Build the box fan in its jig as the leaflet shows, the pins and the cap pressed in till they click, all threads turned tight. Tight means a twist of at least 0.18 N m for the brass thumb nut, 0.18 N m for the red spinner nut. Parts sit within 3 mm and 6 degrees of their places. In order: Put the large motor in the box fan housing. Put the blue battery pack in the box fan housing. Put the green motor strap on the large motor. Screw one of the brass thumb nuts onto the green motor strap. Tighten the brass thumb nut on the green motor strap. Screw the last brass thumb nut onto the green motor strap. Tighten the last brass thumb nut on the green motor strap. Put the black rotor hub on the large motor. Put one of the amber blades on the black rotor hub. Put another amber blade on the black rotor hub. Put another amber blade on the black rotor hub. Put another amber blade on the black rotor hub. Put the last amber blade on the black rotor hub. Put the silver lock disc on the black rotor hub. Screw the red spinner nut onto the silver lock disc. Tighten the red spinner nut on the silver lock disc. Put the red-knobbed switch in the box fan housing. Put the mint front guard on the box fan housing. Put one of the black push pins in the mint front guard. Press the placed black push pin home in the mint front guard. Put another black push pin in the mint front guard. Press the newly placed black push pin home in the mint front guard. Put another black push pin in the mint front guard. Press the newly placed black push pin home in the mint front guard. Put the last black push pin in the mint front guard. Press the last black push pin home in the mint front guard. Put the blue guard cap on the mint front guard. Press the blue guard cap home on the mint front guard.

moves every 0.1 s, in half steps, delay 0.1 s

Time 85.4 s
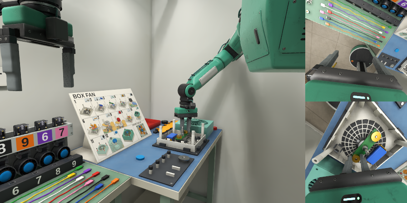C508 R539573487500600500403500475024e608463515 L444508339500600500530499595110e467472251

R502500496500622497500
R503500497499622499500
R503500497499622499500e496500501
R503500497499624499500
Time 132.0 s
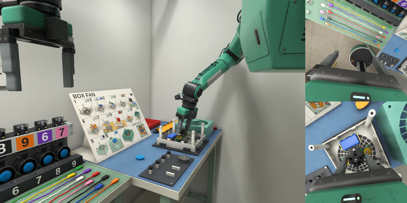C508 R533570478484597517572500569057e608469514 L444508339500600501530499595110e467472251

hold
R501494499
R501484499
R501468499
R501452499
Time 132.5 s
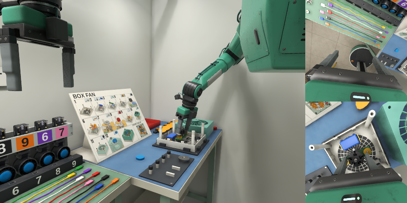C508 R533569479484597517572500569057e608468514 L444508339500600501530499595110e467472251

R499444501501492499462
R495450507502482496500
R491464517503464492500
R483478526506444489500
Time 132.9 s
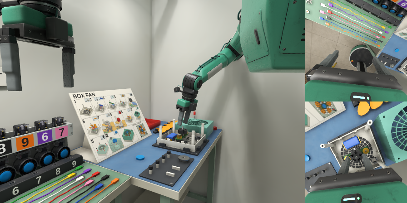C508 R533559479484597517568498573029e610462515 L444508339500600501530499595110e467472251

R479490533508430485500
R476496539508420485500
R473498541508412485500
R472498544508408485500
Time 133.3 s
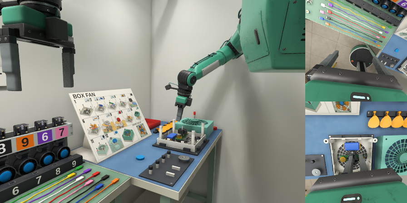C508 R528556486487598514528490596019e610460516 L444508339500600501530499595110e467472251

R473498541508408485500
R473498541508408485500
R473498541506408486500
R474498543506408486500
